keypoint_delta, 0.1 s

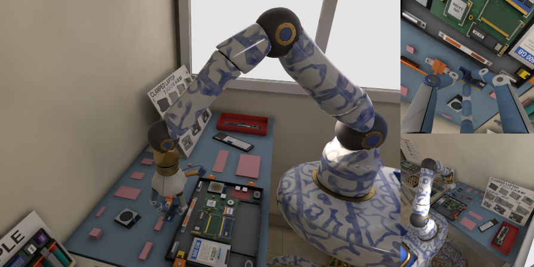R -80 544 531, 2 99 11, -27 11 -96, 23, tips 0 -18 147, 17 8 147, -19 10 147. Base. Camera 1401, 0 50 87, 100 0 0

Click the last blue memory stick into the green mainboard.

R554496493496501484504498512t500505498i490496496m510495496 B500500500
